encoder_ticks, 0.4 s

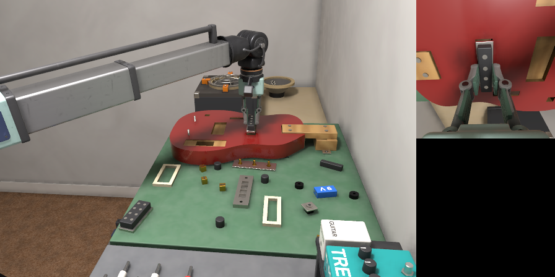R joints 45 93 224 252 0 -93 135, 716 -656 83, 0 0 -100, 0 100 0, 19. Torso joints 621. Base. Camera -322 -708 526, 88 16 -44, 16 -99 -5
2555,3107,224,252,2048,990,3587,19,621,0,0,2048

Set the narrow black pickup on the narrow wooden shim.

2556,3097,224,252,2050,1000,3588,0,621,0,0,2048
